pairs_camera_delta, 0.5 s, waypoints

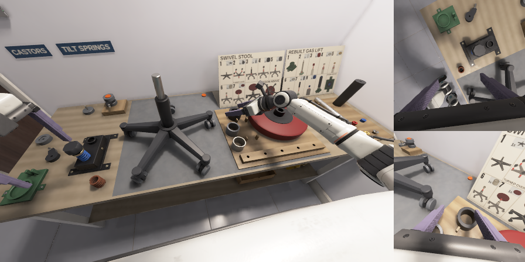R 202 -115 713, -48 1 88, 75 -51 42, 93. L -411 74 358, 0 64 77, 11 -76 64, 128. Base. Head -12 50. Camera 560, 0 -64 -77

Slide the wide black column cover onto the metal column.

R: position x=+32 y=+8 z=+9 rotation rx=+0.1 ry=+0.3 rz=+0.3 | L: position x=+0 y=+0 z=+0 | base forward=+0 left=+0 turn_left=+0.0 | head pan=+0.2 tilt=-0.1
